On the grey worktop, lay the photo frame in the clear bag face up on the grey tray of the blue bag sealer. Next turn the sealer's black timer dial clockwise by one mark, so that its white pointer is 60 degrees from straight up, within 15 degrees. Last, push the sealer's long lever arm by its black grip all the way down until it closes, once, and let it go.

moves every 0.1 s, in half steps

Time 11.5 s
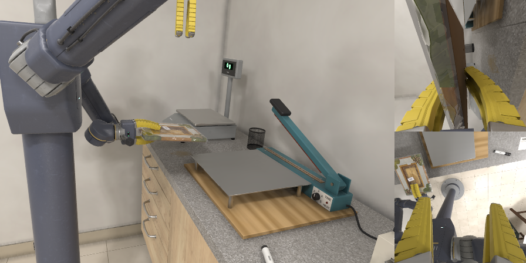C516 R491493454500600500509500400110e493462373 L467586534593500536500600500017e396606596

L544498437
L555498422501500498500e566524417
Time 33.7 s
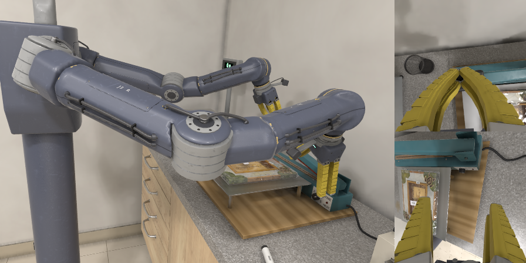C516 R585579435506589545534540415110e505539370 L586569541546587519537501407000e479542546

L496596511
L498584506
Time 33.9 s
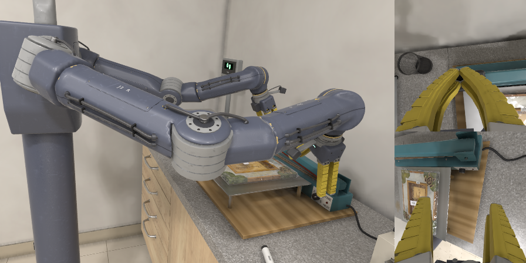C516 R585579435506589545534540415110e505539370 L585577542546587519537501407000e477547548

L499572502
L500562500
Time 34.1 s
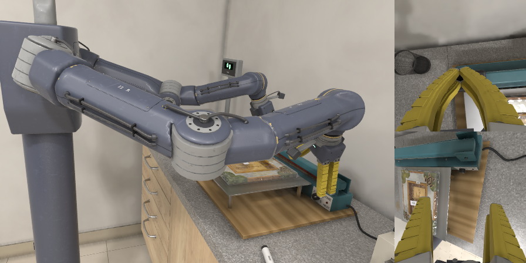C516 R585579435506589545534540415110e505539370 L585582543546587519537501407000e476550548

L501558498
L501544496
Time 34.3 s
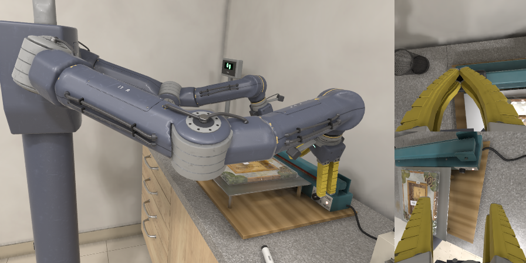C516 R585579435506589545534540415110e505539370 L585584543547587519537500407000e476551549

hold
hold
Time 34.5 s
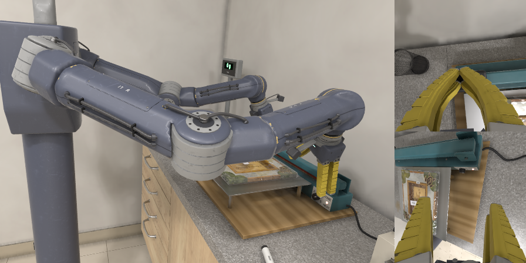C516 R585579435506589545534540415110e505539370 L585584543546587519537500407000e476551549

hold
L500516494
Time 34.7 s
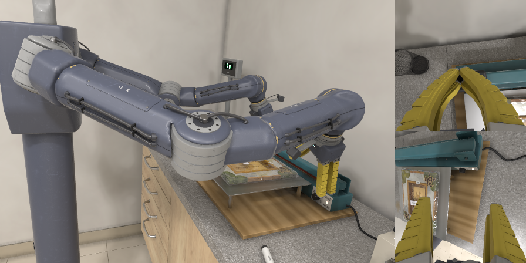C516 R585579435506589545534540415110e505539370 L585584543546587519537500407000e476551549

L500492494
L503464491
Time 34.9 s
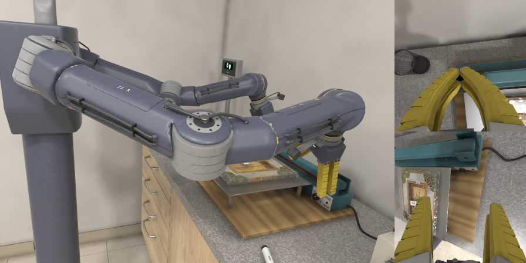C516 R585579435506589545534540415110e505539370 L585580543546587519537500407000e476550549

L505446487
L507434481
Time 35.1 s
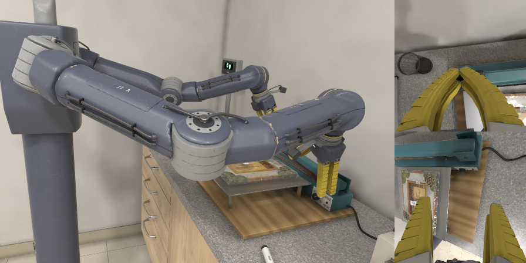C516 R585579435506589545534540415110e505539370 L586573542546587519537501407000e477546548

L510426478
L512418472
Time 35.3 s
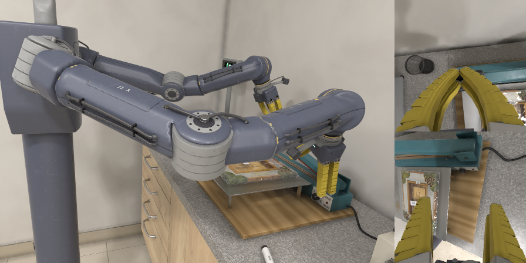C516 R585579435506589545534540415110e505539370 L586563539546587519537501407000e479540546

L513418471
L514418467
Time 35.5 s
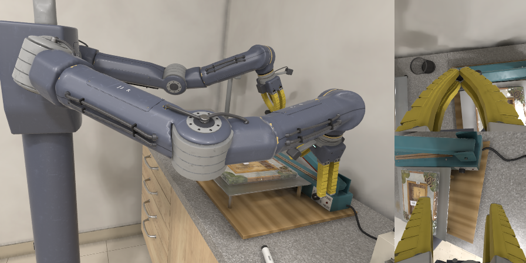C516 R586579435506589545534540415110e505539370 L588553536546587519537501407000e481532543

L511418468499500497540
L501414473499500497540
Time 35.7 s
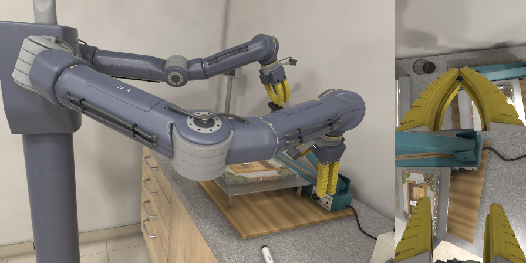C516 R586579434506589545534540415110e505539370 L589544533546587518537500407000e482524539

L485416482500500500540
L457436483500498500540
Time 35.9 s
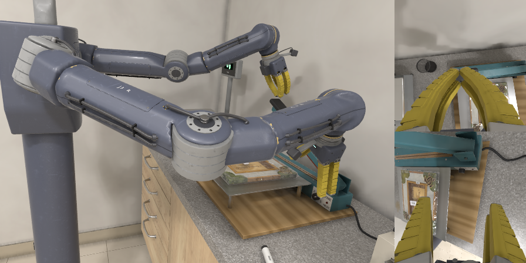C516 R586579435506589545534540415110e505539370 L586536532546587519537501407001e482519538

R500500500 L437452473498500499540e497552514
R501500498 L424470469500500500540e496562524
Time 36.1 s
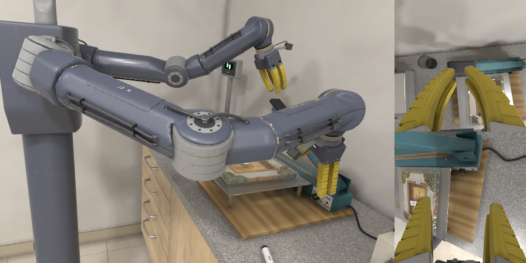C516 R586579435506589545534540415110e506539370 L579532528547586518537499407026e482525539

L422472470500500500540e494542528
L431480473501500503540e496526524
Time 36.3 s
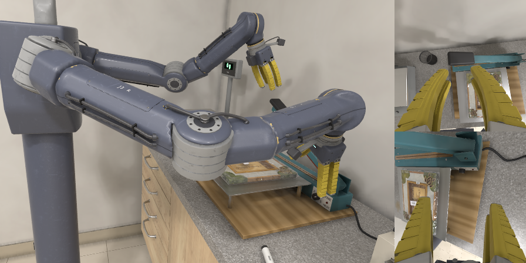C516 R586579435506589545534540415110e506539370 L571529525548586518537499407053e481530542

L450486480501500503540e498512516
L474492489499500502540e500502506
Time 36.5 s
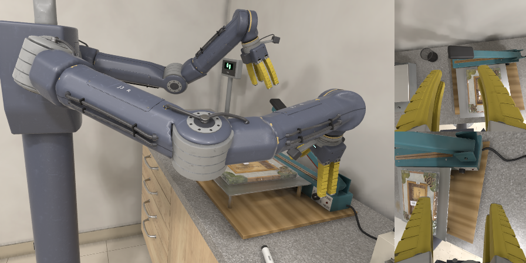C516 R586579435506589545534540415110e505539370 L566528523548586519537500407080e481532544

L491498497499500504536e500496500
hold
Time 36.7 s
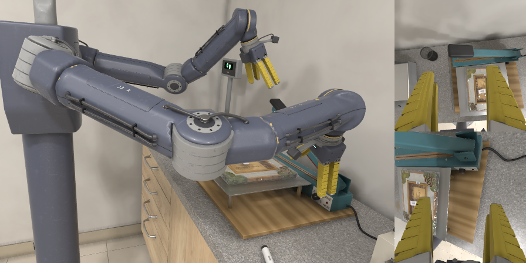C516 R586579435506589545534540415110e505539370 L566528524546587518537500407107e480532545

hold
hold
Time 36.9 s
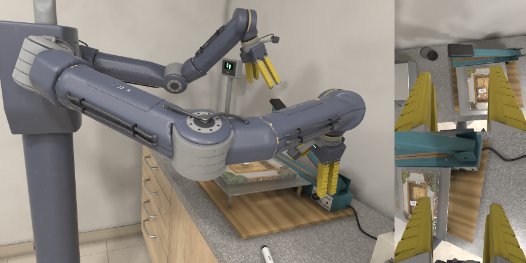C516 R586579435506589545534540415110e505539370 L566528523546587518537500407110e481532544

hold
hold
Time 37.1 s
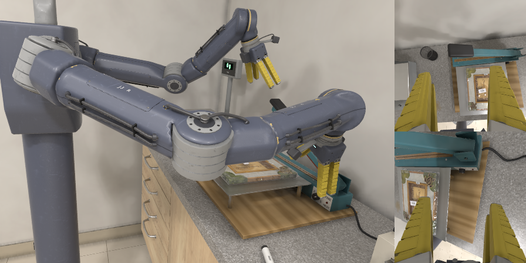C516 R586579435506589545534540415110e505539370 L566528523546587518537500407110e481531544

hold
hold
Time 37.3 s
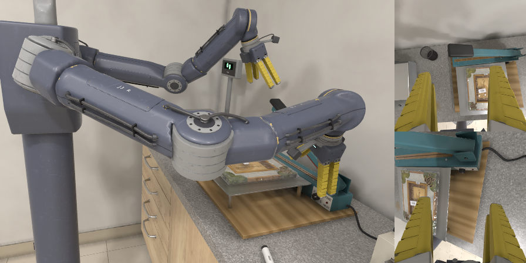C516 R586579435506589545534540415110e505539370 L566528523546587518537500407110e481531544

hold
hold
